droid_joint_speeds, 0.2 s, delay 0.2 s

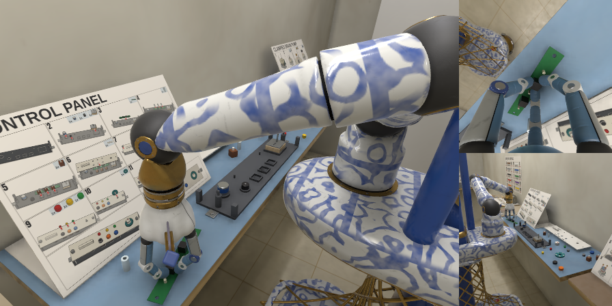R joints -103 62 -69 99 64 67 0, 307 415 18, -1 0 -100, 96 26 0, 12, tips 0 -12 145, 14 7 146, -13 7 146. Torso joints 526. Base. Camera 57 663 433, 43 -76 -48, -86 -51 3

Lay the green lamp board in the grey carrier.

[-0.12, -0.26, -0.34, 0.22, -0.20, 0.20, -0.09, 1.00, 0.000, 0.000, 0.000, 0.000, 0.000, 0.000, 0.000, 0.000, 0.000, 0.005, 0.000, 0.000, 0.00]
